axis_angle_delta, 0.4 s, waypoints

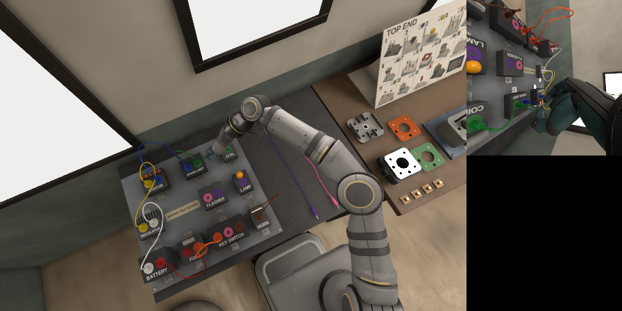R 610 148 172, 44 26 -86, -49 87 2, 10, tips 15 23 90, 15 55 91, 5 36 62. Base. Camera 285 184 901, 35 -10 -93, -43 -90 -6

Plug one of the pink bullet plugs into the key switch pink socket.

position: -0.1 -0.2 0.1; rotation: 0.96 -0.20 0.17 0.2; gripper: 1.0; thumb: 0.1 0.0 0.0; index: 0.0 0.0 0.0; middle: 0.0 0.0 0.0
base: -0.9 -6.3 -1.7
